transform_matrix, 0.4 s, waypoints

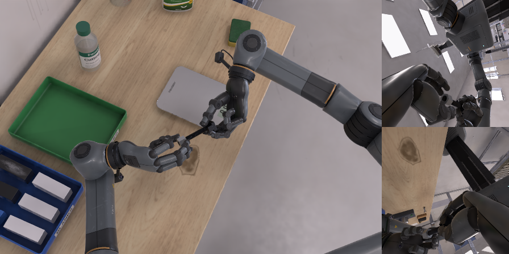R 501 179 253, -36 93 2, -70 -26 -66, 7, tips 17 37 123, 25 60 124, 6 60 124, -14 43 57. L 479 257 251, 23 -97 1, 81 19 -56, 35, tips 17 -21 123, 26 -73 125, 6 -72 125, -13 -40 67. Camera 88 456 1223, 39 -22 -89, -35 -93 8
right matrix: 0.614 -0.702 -0.362 0.501 0.255 -0.258 0.932 0.179 -0.747 -0.664 0.020 0.253; gripper: 0.007; thumb: 0.017 0.037 0.123; index: 0.025 0.060 0.124; middle: 0.006 0.060 0.124; ring: -0.014 0.043 0.057
left matrix: -0.541 0.808 0.231 0.479 -0.139 0.185 -0.973 0.257 -0.829 -0.559 0.012 0.251; gripper: 0.035; thumb: 0.017 -0.021 0.123; index: 0.026 -0.073 0.125; middle: 0.006 -0.072 0.125; ring: -0.013 -0.040 0.067

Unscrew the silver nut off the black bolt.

right matrix: -0.185 -0.938 -0.294 0.496 0.078 -0.312 0.947 0.179 -0.980 0.153 0.131 0.250; gripper: 0.000; thumb: 0.021 0.060 0.113; index: 0.024 0.046 0.118; middle: 0.005 0.051 0.119; ring: -0.013 0.043 0.057
left matrix: 0.277 0.933 0.227 0.480 0.057 0.220 -0.974 0.256 -0.959 0.283 0.008 0.254; index: 0.026 -0.072 0.124; middle: 0.006 -0.073 0.124
